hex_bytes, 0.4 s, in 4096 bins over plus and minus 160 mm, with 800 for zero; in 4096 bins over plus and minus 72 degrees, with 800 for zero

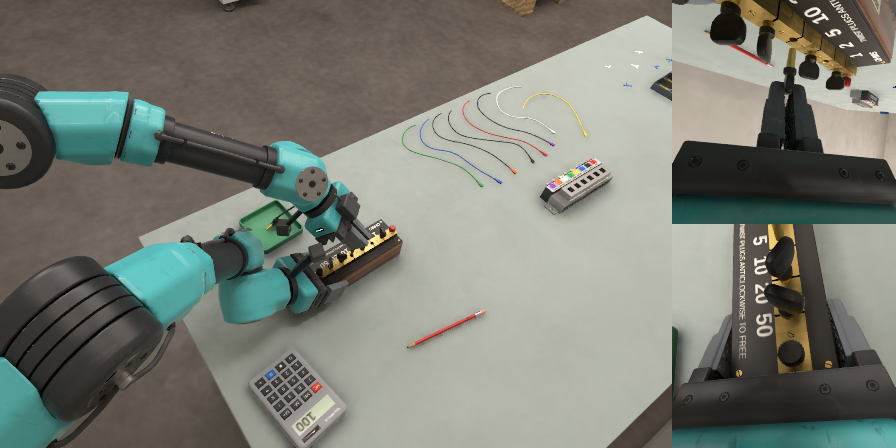R 28 795 492, 71 45 53, 60 0 -80, 70. L 81 706 515, 66 72 -19, 27 0 96, 5. Camera 821, 5 79 61, 100 -6 0

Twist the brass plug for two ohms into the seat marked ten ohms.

8007FF8008008008005CE855801856800800800FFF
